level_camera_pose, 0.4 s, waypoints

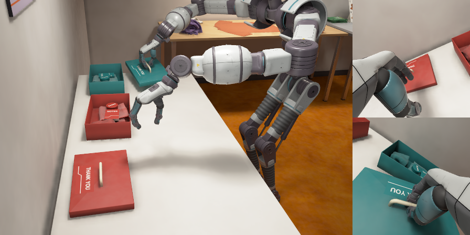R -167 682 1968, -1 100 1, -99 -1 -16, 0, tips 21 51 151, 32 63 153, 6 63 152. L -102 616 1123, -8 100 -4, 89 9 45, 62, tips 21 -17 153, 30 -99 155, 6 -99 155. Base. Camera 789, 1 47 88, 100 -2 0
R458670742499600501401499484000t500500500i500500500m500500500 L474654531492600496589509545062t500500500i500500500m500500500 B500500500

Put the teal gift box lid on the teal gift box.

R457660742499600501401500483000t504520491i497484492m500495498
